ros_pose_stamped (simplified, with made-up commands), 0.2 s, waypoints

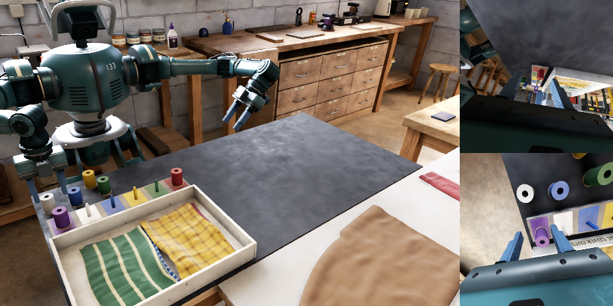R 459 -246 104, 0 0 -100, -1 100 0, 56. L 479 325 170, -7 -64 -76, 100 -10 0, 58. Base. Camera 1314 -293 651, -70 51 -50, 58 81 2
right_pose: {position: {x: 0.4592, y: -0.2465, z: 0.1039}, orientation: {x: 0.004, y: -1.000, z: 0.002, w: 0.002}}
right_gripper: {position: 0.0563}
left_pose: {position: {x: 0.4792, y: 0.3251, z: 0.1698}, orientation: {x: 0.695, y: 0.631, z: -0.257, w: 0.230}}
left_gripper: {position: 0.0584}
base: {forward: 0.0000, left: 0.0000, turn_left: 0.000}

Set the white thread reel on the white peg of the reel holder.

right_pose: {position: {x: 0.4231, y: -0.2505, z: 0.1024}, orientation: {x: 0.007, y: -1.000, z: 0.002, w: 0.003}}
left_pose: {position: {x: 0.4793, y: 0.3248, z: 0.1700}, orientation: {x: 0.695, y: 0.631, z: -0.256, w: 0.230}}
base: {forward: 0.0001, left: -0.0001, turn_left: 0.000}
